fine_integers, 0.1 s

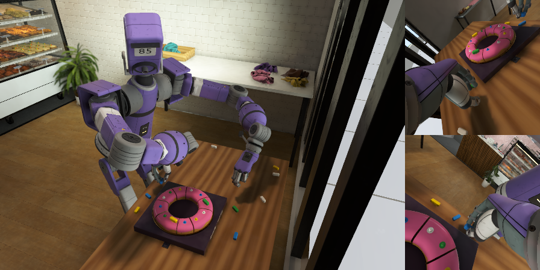R 251 -101 88, -1 -1 -100, -93 -36 2, 7, tips 15 35 124, 24 57 125, 5 57 125, -10 43 55. L 509 100 89, -1 -2 -100, -7 100 -2, 23, tips 15 -28 124, 24 -66 126, 7 -66 125, -10 -40 66. Base. Camera 924 -733 855, -51 69 -51, 79 61 3
25093,-10142,8796,25824,-17657,-114,683,1455,3538,12373,2358,5701,12470,527,5739,12475,-997,4274,5532,50948,10013,8935,1109,-31281,302,2290,1511,-2810,12423,2403,-6601,12592,656,-6600,12487,-996,-3990,6564,0,0,0

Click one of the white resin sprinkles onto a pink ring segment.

28386,-13523,10096,26187,-16918,-8,0,1691,6174,11256,2106,4432,11912,508,4405,11763,-992,4192,5596,52566,16310,7934,2751,-31258,224,2311,1512,-2820,12423,2337,-6555,12587,654,-6621,12482,-1044,-4009,6522,2,2,0
